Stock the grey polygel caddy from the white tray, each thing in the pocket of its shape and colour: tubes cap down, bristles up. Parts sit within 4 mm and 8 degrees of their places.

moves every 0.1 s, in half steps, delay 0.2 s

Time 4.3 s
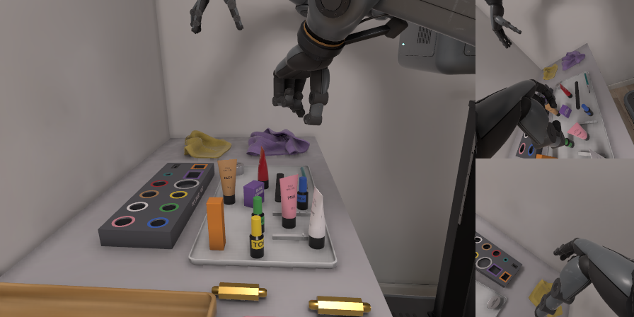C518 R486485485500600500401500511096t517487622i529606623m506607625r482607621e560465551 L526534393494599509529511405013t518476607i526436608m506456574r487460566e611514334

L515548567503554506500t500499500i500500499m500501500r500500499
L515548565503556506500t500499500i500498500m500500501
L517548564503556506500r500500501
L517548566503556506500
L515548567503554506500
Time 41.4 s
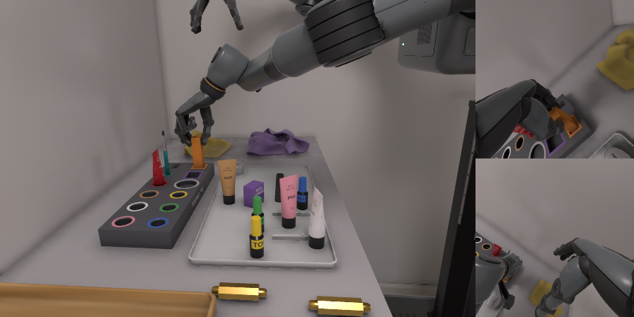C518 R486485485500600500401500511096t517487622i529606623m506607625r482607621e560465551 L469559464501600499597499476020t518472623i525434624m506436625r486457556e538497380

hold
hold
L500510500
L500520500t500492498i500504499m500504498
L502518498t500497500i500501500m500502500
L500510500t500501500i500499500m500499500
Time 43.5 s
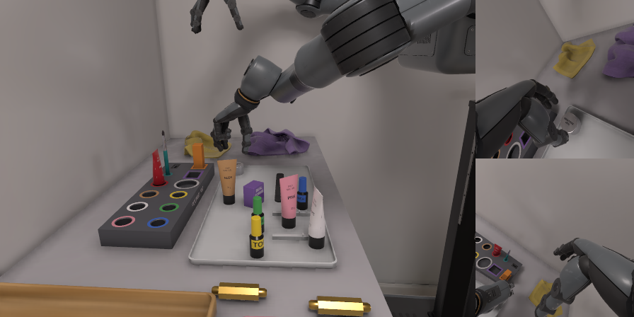C518 R486485485500600500401500511096t517487622i529606623m506607625r482607621e560465551 L494567470500600499580499441057t517490624i527417625m506416624r487460566e542499371

hold
hold
hold
L498510500
L496522501t500496500i500503500m500503500
L498528500t500494500i500505500m500505500
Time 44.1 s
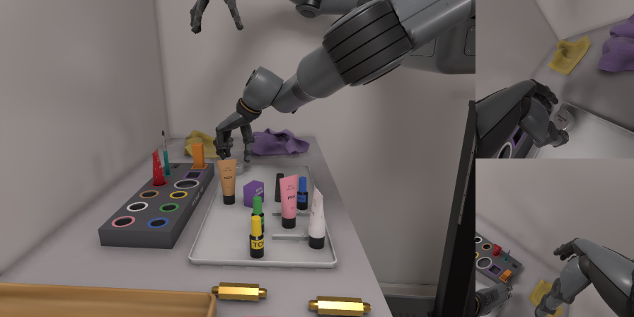C518 R486485485500600500401500511096t517487622i529606623m506607625r482607621e560465551 L494571470500600499580499440057t517490624i527417625m506416624r487460566e543502372

L500526500m500505500
L500516498t500496500i500505500m500505500
L500506500t500496500i500505500m500505500
Li500505500m500505500
Lt500496500i500505500m500505500
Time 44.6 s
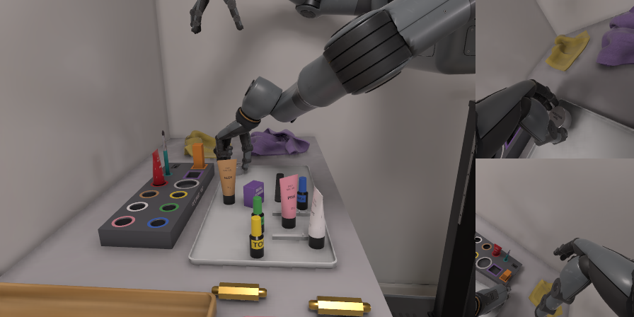C518 R486485485500600500401500511096t517487622i529606623m506607625r482607621e560465551 L494577470500600499580499440046t517484624i526422625m506422625r487460566e544506373

Lt500501500i500501500m500505500
Li500499500m500505500
Lt500495499i500502499m500501499
Lt500489498i500505499m500502499r500500497
L500498500t500492499i500503500m500500499
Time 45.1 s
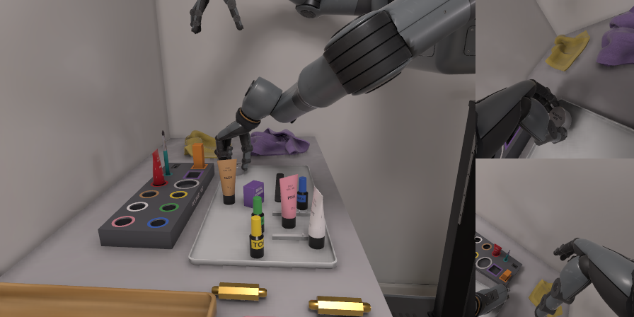C518 R486485485500600500401500511096t517487622i529606623m506607625r482607621e560465551 L493577470500600499580499440041t517484624i526425625m506428625r487460566e544506373

L500484500t501493499i500503500m500502499r500500497
L500466498t501492499i500504499m500504499r500500497
L497444496i500505499r500500497
L492426489500502500500t501491499i500506499m500505499r500500497e487452480
L483418476500506498500t501490499r500500497
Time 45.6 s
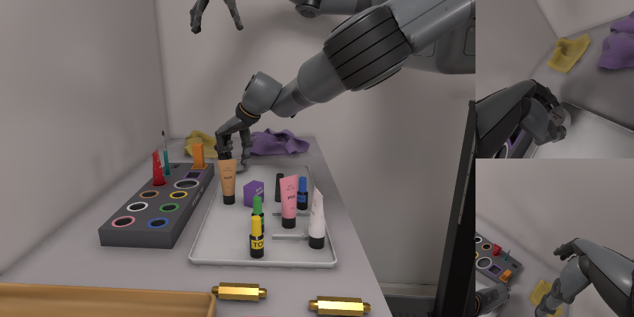C518 R486485485500600500401500511096t517487622i529606623m506607625r482607621e560465551 L493573470500600499580499440038t517481623i526426624m506427624r487460562e544504372

L468422458500510498500t501489499m500505499
L456448441500512498500t501487498i499506499m500506499r500499498
L444476427500514498500r500499498
L439504421500516498500i499507499m500506498
L439518421500518498500r500499499
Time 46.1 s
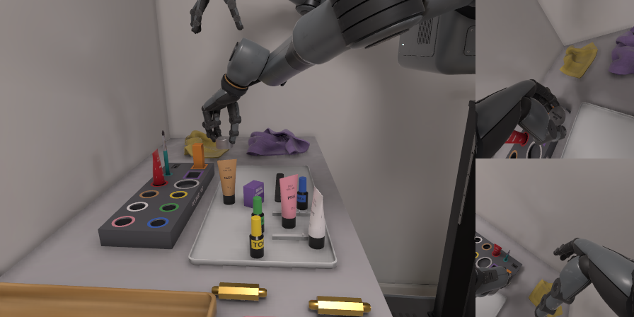C518 R486485485500600500401500511096t517487622i529606623m506607625r482607621e560465551 L486555459501600499575499434038t517481624i526427624m506427625r487459558e542491364

L443526425500516498500
L446528431500514500500r500499499e499484496
L454530440498512500500
L463528450498510500500
L480528470500508500500
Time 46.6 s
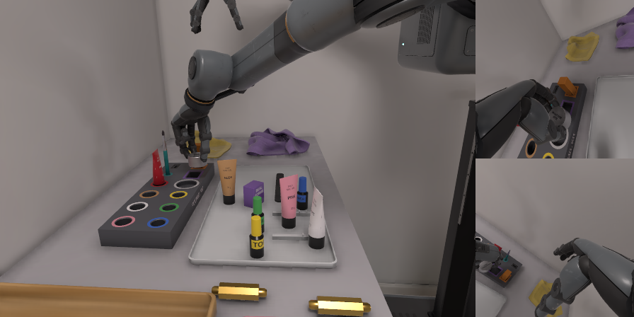C518 R486485485500600500401500511096t517487622i529606623m506607625r482607621e560465551 L470561439502600499564498423037t517481624i526427624m506428624r486458557e544485359

L490524487500504500500
L497516496
hold
hold
hold
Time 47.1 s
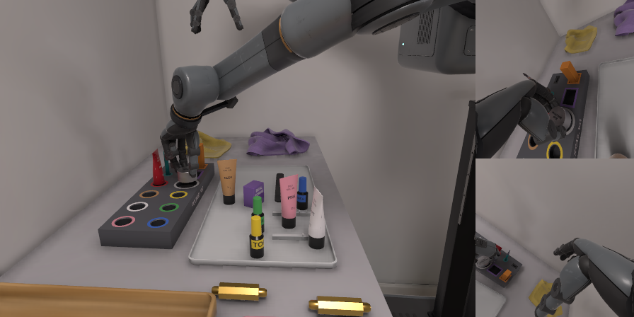C518 R486485485500600500401500511096t517487622i529606623m506607625r482607621e560465551 L466567434502600498561498421037t517481624i526427624m506428624r486458556e543486361

hold
L498506500
L496512501502500500500
L496514501
L494514503
L496514501
L500514500
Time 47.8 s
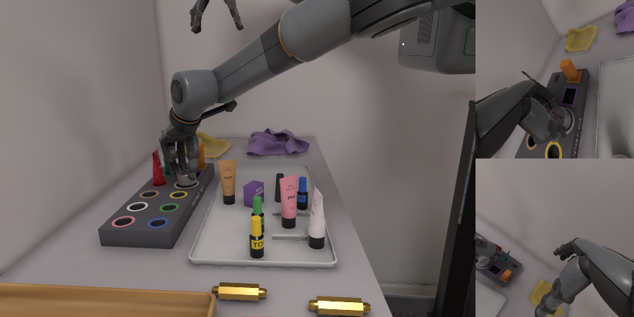C518 R486485485500600500401500511096t517487622i529606623m506607625r482607621e560465551 L465569434502600499561498421037t517481624i526427624m506428624r486458556e543488362

L500508500
hold
hold
hold
hold
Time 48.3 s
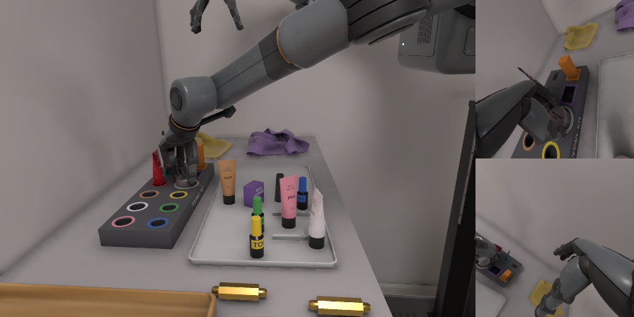C518 R486485485500600500401500511096t517487622i529606624m506607625r482607621e560465551 L465572434502600499561498421037t517481624i526427624m506428624r486458556e543489363

L502502500t502490498i500505499m500504499
L502506500t501497500i500502500m500501500
Lt500501500i500499500m500499500
L500498500i500499500m500499500
L500486500t500501500i500498500m500498500
L502472500t500502500i500497500m500497500
L508450497500504502500t500506500i501494500m500494500r500501502
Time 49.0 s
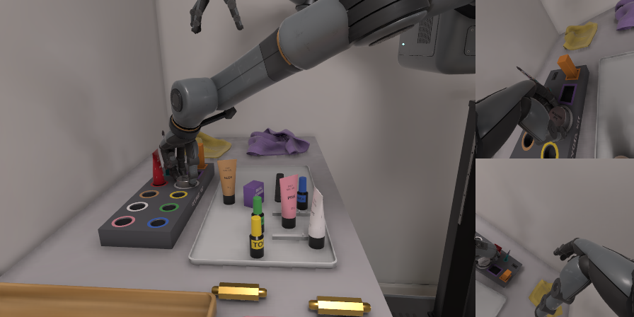C518 R486485485500600500401500511096t517487622i529606623m506607625r482607621e560465551 L465572434502600499561498421041t517483624i526425625m506426624r486458556e543490363

L519434491500510500500t500496500i500503500m500503500r500502511
L540430483500522500500t500492500i499509500
L559436474500534500500t500487500i499511500m500511500
L574452468500542500500t500495500i500501500m500502500r500500501e535464449
L580466465500546498500t500499500i500502500m500501500r500500501e536470455
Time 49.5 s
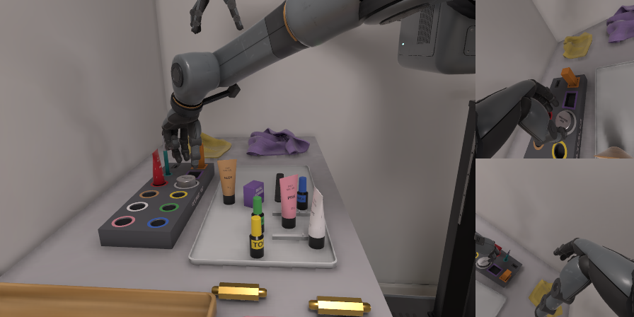C518 R486485485500600500401500511096t517487622i529606623m506607625r482607621e561465551 L469559432501600499554499416039t517482624i526426625m506426625r487460565e545483356

L576478468500544498500t500501500i500501500m500501500r500501500e535478461
L563490473502536500500t500495499i500504499m500504499r500500499
L544504482502524498500t500498500i500502500m500502500r500500499
L523512489500514498500t500497500i500502500m500501500
L508512497t500493498i500503499m500503499r500500498
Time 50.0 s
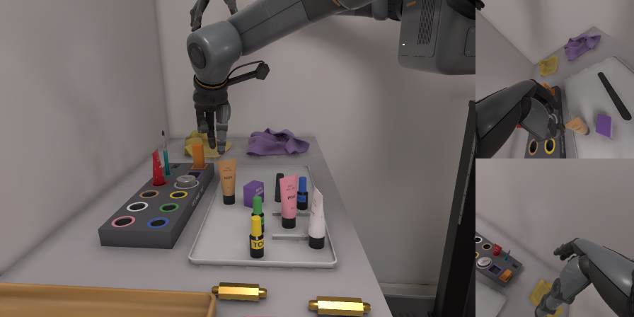C518 R486485485500600500401500511096t517487622i529606623m506607625r482607621e560465551 L488550424499600499520500402027t517476624i525432625m506431624r487460567e555476345

L502506500t500498500i500501500m500501500r500500501
Lt500501500i500499500
hold
L500502500
L498512500500502500500
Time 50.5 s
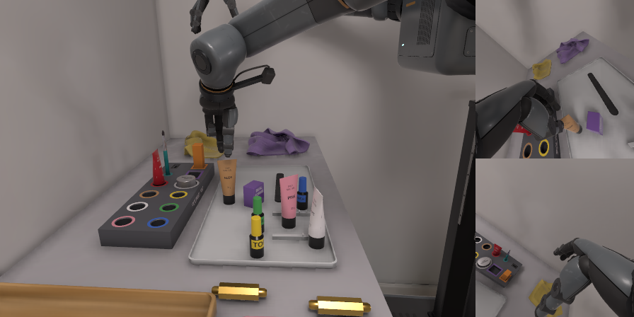C518 R486485485500600500401500511096t517487622i529606623m506607625r482607621e560465551 L491552422500600499514499401021t517471623i525434624m506434624r487460566e556477344

L496526501502504500500t500498500i500501500m500502500
L498538502t500496500i500504500m500505500
L500544502
L500542500t500497500i500504500m500505500
L500532500t500497500i500504500m500505500
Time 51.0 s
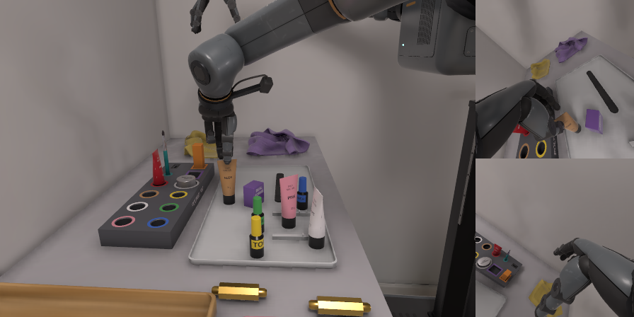C518 R486485485500600500401500511096t517487622i529606623m506607625r482607621e560465551 L490557423500600500512500401020t517471623i525434624m506435624r487460567e555480345

L502518500t500497500i500504500m500505500
L500506498t500497500i500504500m500505500
Lt500501500i500504500m500499500
Lt500498499i500501500m500501499
L500502500t501493498i500501499m500503498r500500498
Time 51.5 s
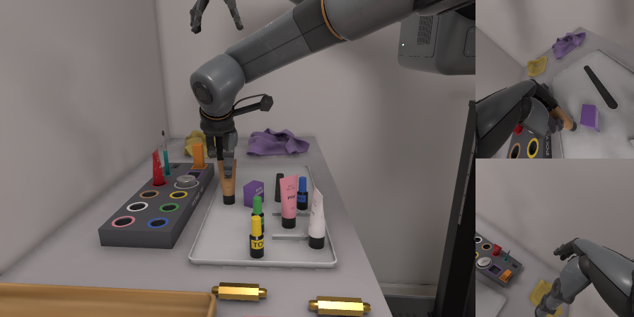C518 R486485485500600500401500511096t517487622i529606623m506607625r482607621e560465551 L490564423500600500512500401011t517468624i525440625m506442625r487460567e554483346

Lt501488497i500503499m500505498r500500497
L500498500i500504498m500505498
L500484500i500505498r500500497
L496466501500498500500m500506498r500500497
L482456500500484500500r500500497e501474496
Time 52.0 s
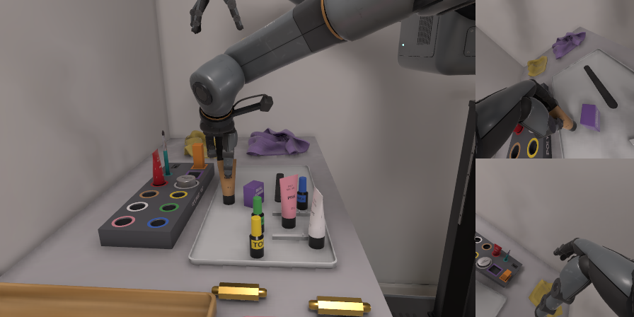C518 R486485485500600500401500511096t517487622i529606623m506607625r482607621e560465551 L490564423500600500512500401009t517466623i525440625m506442624r487460564e554483346

L468454500500470500500r500500497e501468496
L454462500500456500500
L443476500498448500500r500499497
L437484500498444500500
L437488500500444502500
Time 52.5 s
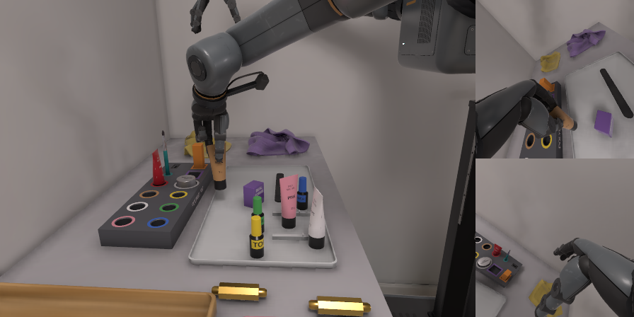C518 R486485485500600500401500511096t517487622i529606623m506607625r482607621e560465551 L484554422500600500532500405009t517467623i525440624m506442625r487460560e554477345

L437492500500442502500r500499499
L440492502500442502500
L439492500500444502500
L439494500500444502500r500499499
L439496500498446502500
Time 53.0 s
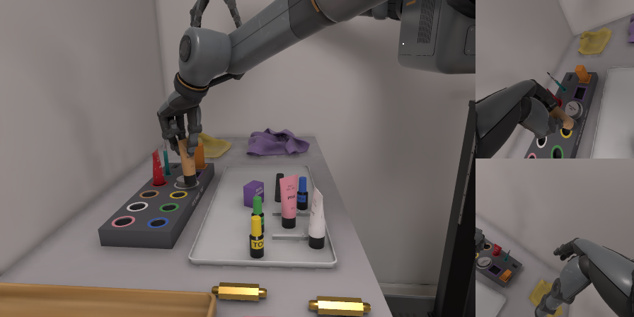C518 R486485485500600500401500511096t517487622i529606623m506607625r482607621e560465552 L467551422501600499575499434009t517467623i525440624m506442625r487458557e550478349

L443498500498448500500e469516542
L450502501500454500500e475514540
L460506501500462502500e480516535
L474514500498476502500
L488520500498488502500
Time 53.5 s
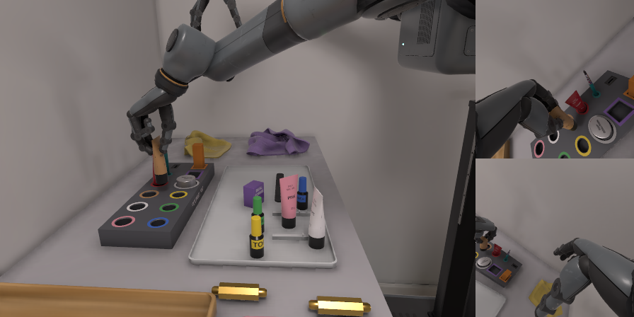C518 R486485485500600500401500511096t517487622i529606623m506607625r482607621e560465551 L452550422502600500597498476009t517467623i525440624m506442625r486457557e544483359

L498516498
L502506500500500500500
hold
L500498500
hold
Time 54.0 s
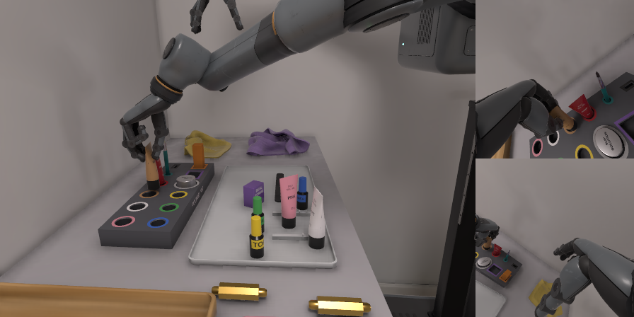C518 R486485485500600500401500511096t517487622i529606623m506607625r482607621e561465551 L449554422501600499599499488009t517467623i525440624m506442625r486457556e542486363

L493504495498500502500
L488510489496500503500
L488514489
L493516495
L498520498
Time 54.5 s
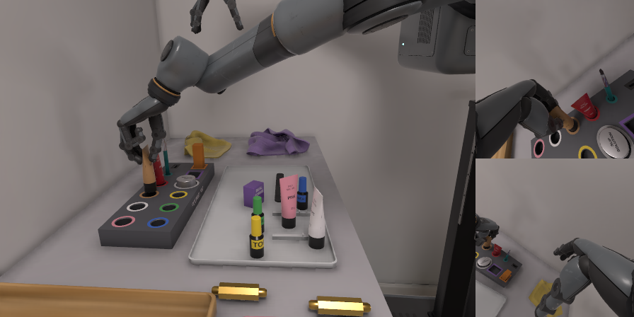C518 R486485485500600500401500511096t517487622i529606623m506607625r482607621e560465551 L447555421500600498599500488009t517467623i525440624m506442625r486457556e542486363

L500520500
L500512500
hold
hold
hold
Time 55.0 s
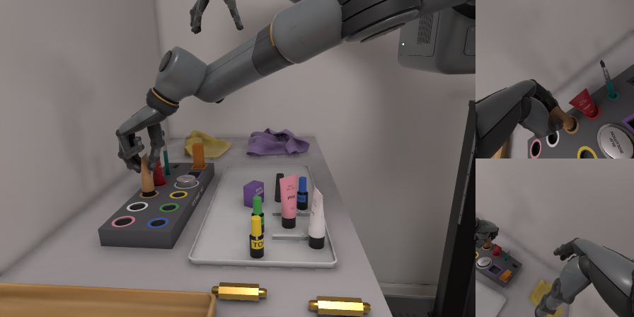C518 R486485485500600500401500511096t517487622i529606623m506607625r482607621e560465551 L446559420500600498599500488009t517467623i525440624m506442625r486457556e541489365

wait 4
L502504500
L502510500498500500500t500493498i500503499m500504498
L502512500t500498500i500501500m500501500
L502508500t500501500i500499500m500499500
L500504500t500501500i500499500m500499500
L500498500t500502500i500498500m500498500
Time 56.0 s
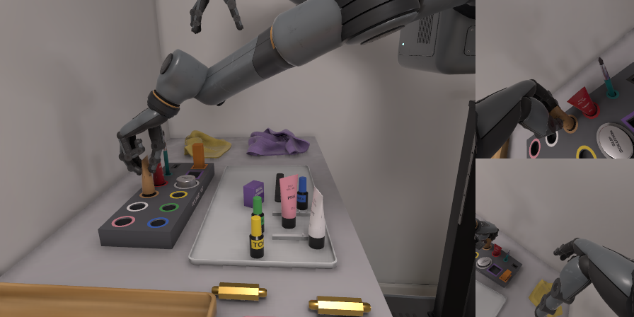C518 R486485485500600500401500511096t517487622i529606623m506607625r482607621e560465551 L447561420500600497599500488010t517467623i525440624m506442625r486457556e541489365

L502484500t500502500i500497500m500498500
L502466500t500503500m500497500
L502454500t500502500m500495500r500501504
L506452497500502500500i500499500r500502506e504470483
L525466489500510500500t500505500i500495500m500493500r500503507e512468468
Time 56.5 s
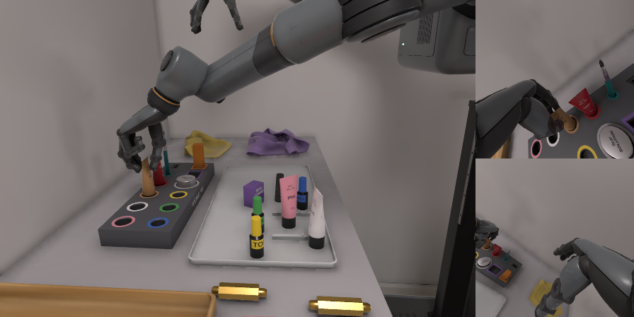C518 R486485485500600500401500511096t517487622i529606623m506607625r482607621e560465551 L447558420500600497599500488016t517470624i525437624m506439625r486457556e542488364

L547482475500518498500r500501505e529476448
L572496462502526498500i500496500r500500504e551478427
L590502452502534498500e564472419
L600508448502538498500r500500502e570466422
L602512450502540498500
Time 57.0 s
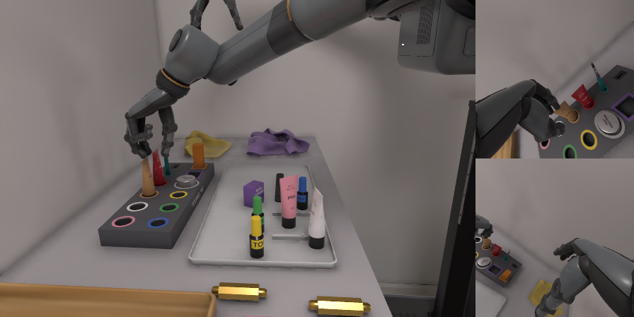C518 R486485485500600500401500511096t517487622i529606623m506607625r482607621e561465551 L456550416499600497597500476027t517475624i525432624m506431625r487460565e547481353

L602516450502540498500
L600514448502538498500
L600514448502538498500
L598516450502538498500
L591520454502534498500
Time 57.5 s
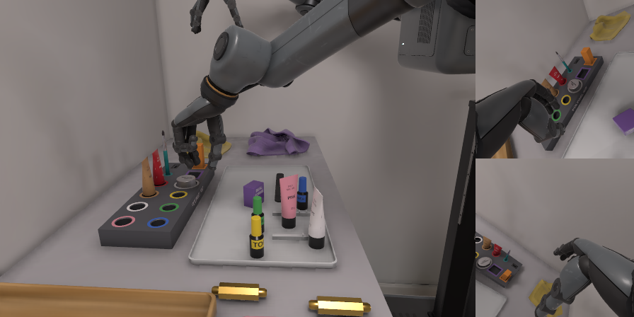C518 R486485485500600500401500511096t517487622i529606623m506607625r482607621e560465551 L482553402499600498582500443028t517476624i526431624m506431625r487460567e567472335

L578522461502530498500
L555524472502522498500
L530522484500514498500
L513514494
hold
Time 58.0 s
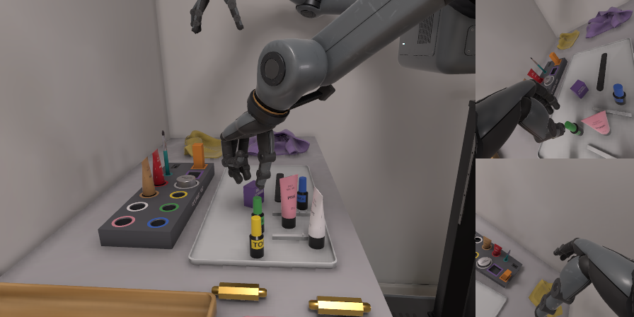C518 R486485485500600500401500511096t517487622i529606623m506607625r482607621e560465551 L504558391499600500563501422028t517476624i526431624m506431625r487460567e582462330

hold
L500500500
L500502500
L498510500
L498520498t500497500i500502500m500504499
L498530498t500495500i500504500m500506499
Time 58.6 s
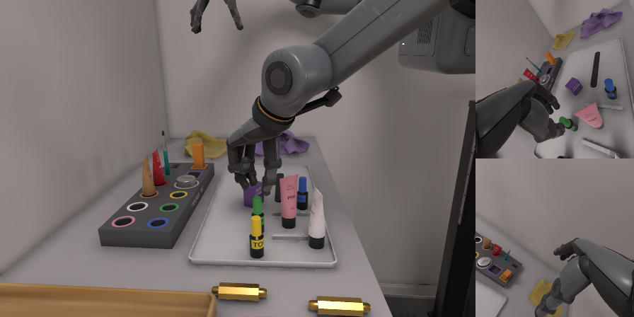C518 R486485485500600500401500511096t517487622i529606623m506607625r482607621e561465551 L506560390499600499561500421028t517476624i526431624m506431625r487460567e582462330

L500536498t500495500
L500534500t500496500i500504500m500504500
L500526500t500496500i500504500m500504500
L500514502t500496500i500504500m500504500
Lt500496500i500504500m500504500
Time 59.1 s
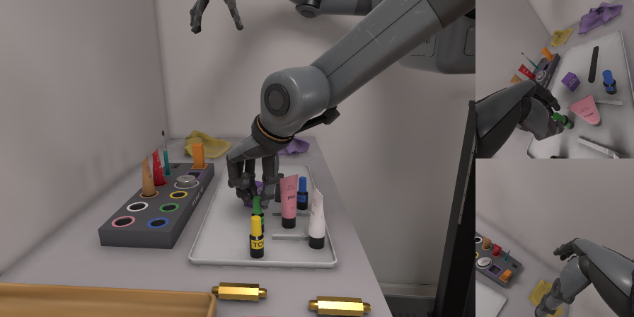C518 R486485485500600500401500511096t517487622i529606623m506607625r482607621e561465552 L505568390500600499561500421018t517471624i525435624m506437624r487460567e579466330

Lt500496500i500504500m500504500
Lt500501500i500500501m500504500
Lt500501500i500499500m500505500
Lt500495498i500502499m500500499
L500498500t501489497i500505498m500501499r500500497
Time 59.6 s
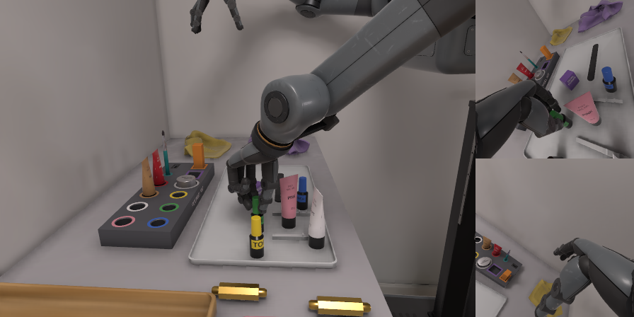C518 R486485485500600500401500511096t517487622i529606623m506607625r482607621e561465551 L505569390500600499561500421010t517468624i525439625m506442625r487460567e578468330

L500486500t501491498i500504499m500500499
L496474501t501492498m500503499r500500497
L482468504t501492498i500505499r500500497
L463468513t501491498m500504498r500500497
L436470519r500500497e464502515
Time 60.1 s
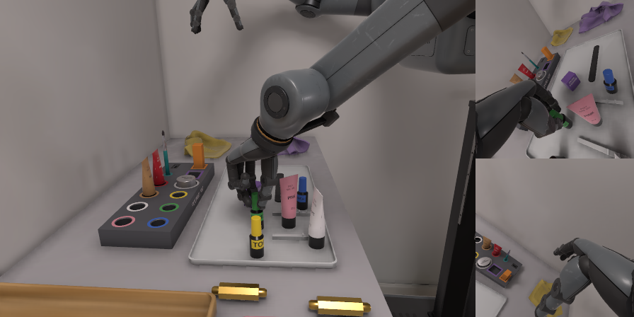C518 R486485485500600500401500511096t517487622i529606623m506607625r482607621e560465551 L505567390500600499561500421009t517466623i525439625m506442624r487460564e579466330

L416472523i500506498m500504498r500500497
L407474527t501491497
L407478527t501490497m500504498r500499497
L407480527t501489497i499507498
L413484526t502488496m500505498
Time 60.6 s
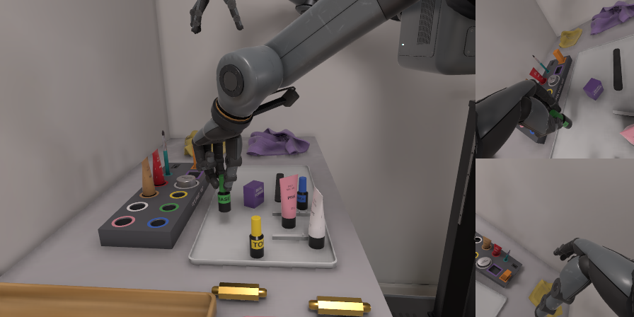C518 R486485485500600500401500511096t517487622i529606623m506607625r482607621e560465551 L487559395500600499561500421008t517466624i525440625m506442624r487460559e568469335

L424490522r500499499e449520541
L442500518e457516538
L465510511i499508497r500499499
L486518502
L498512498
